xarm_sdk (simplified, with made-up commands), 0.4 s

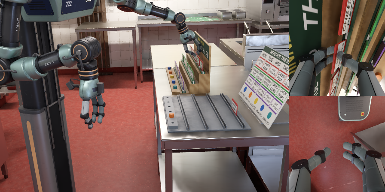R 277 -240 169, 0 0 -100, -2 100 0, 26, tips 0 -22 146, 12 21 147, -12 21 147. L 406 779 170, 40 22 -89, -80 -39 -46, 2, tips 0 8 145, 12 -11 147, -12 -12 148. Base. Camera 763 -1056 594, -33 88 -35, 94 34 -4
right.set_servo_cartesian([276.7, -240.2, 169.1, 179.8, -0.1, -179.0])
right.set_gripper_position(175)
right.move_thumb(0.0, -22.1, 145.5)
right.move_index(11.5, 21.0, 146.5)
right.move_middle(-11.5, 21.0, 146.5)
left.set_servo_cartesian([405.7, 778.7, 169.9, -152.6, 1.0, -63.2])
left.set_gripper_position(16)
left.move_thumb(0.0, 8.1, 145.4)
left.move_index(11.5, -10.6, 146.7)
left.move_middle(-11.5, -12.3, 148.1)
base.move(0.0, 0.0, 0.0)

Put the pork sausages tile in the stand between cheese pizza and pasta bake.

right.set_servo_cartesian([276.6, -240.1, 169.1, 179.7, -0.1, -179.0])
right.set_gripper_position(174)
right.move_thumb(0.0, -22.6, 146.1)
right.move_index(11.5, 21.1, 146.2)
right.move_middle(-11.5, 21.1, 146.2)
left.set_servo_cartesian([405.1, 778.8, 168.5, -145.1, 0.4, -64.1])
left.set_gripper_position(104)
left.move_thumb(0.0, 16.3, 145.3)
left.move_index(11.5, -16.7, 146.7)
left.move_middle(-11.5, -16.4, 147.1)
base.move(0.0, 0.1, 0.0)
